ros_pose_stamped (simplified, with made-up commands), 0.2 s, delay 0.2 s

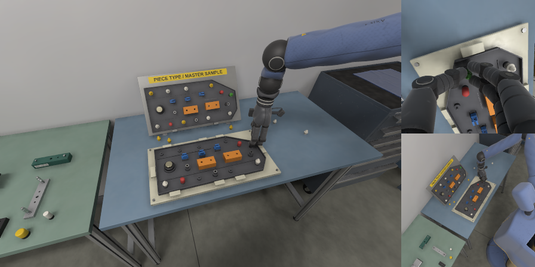R 672 -258 49, -9 2 -100, -99 12 9, 1, tips 0 -13 176, 15 8 177, -15 12 178. Head -2 43. Camera 139 -8 595, 73 -2 -68, -3 -100 0
pose: {position: {x: 0.6717, y: -0.2581, z: 0.0494}, orientation: {x: 0.661, y: -0.749, z: -0.039, w: 0.026}}
gripper: {position: 0.0006}
thumb: {thumb_x: 0.0000, thumb_y: -0.0132, thumb_z: 0.1756}
index: {index_x: 0.0152, index_y: 0.0079, index_z: 0.1770}
middle: {middle_x: -0.0152, middle_y: 0.0121, middle_z: 0.1779}
head: {pan: -0.026, tilt: 0.750}

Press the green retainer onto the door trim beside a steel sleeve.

pose: {position: {x: 0.6716, y: -0.2582, z: 0.0442}, orientation: {x: 0.661, y: -0.749, z: -0.039, w: 0.025}}
gripper: {position: 0.0000}
thumb: {thumb_x: 0.0000, thumb_y: -0.0104, thumb_z: 0.1746}
index: {index_x: 0.0152, index_y: 0.0086, index_z: 0.1762}
middle: {middle_x: -0.0152, middle_y: 0.0074, middle_z: 0.1761}
